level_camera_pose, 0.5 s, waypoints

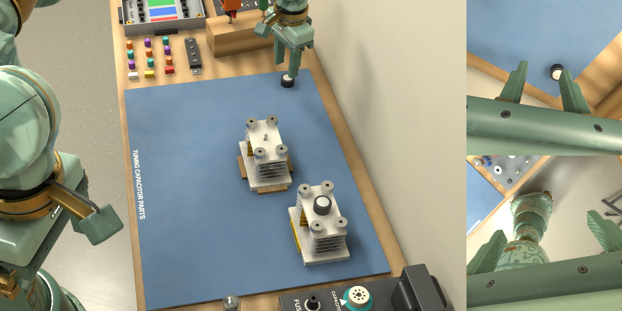R -179 556 362, 0 100 0, -30 0 -95, 110. L 114 900 1107, -1 100 -1, -52 0 86, 43. Base. Camera 1864, 0 73 68, 100 0 0
R455639340500600500470500405110 L529725527499600499448500586043 B500500500

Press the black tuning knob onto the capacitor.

L532736539499600500425500566043
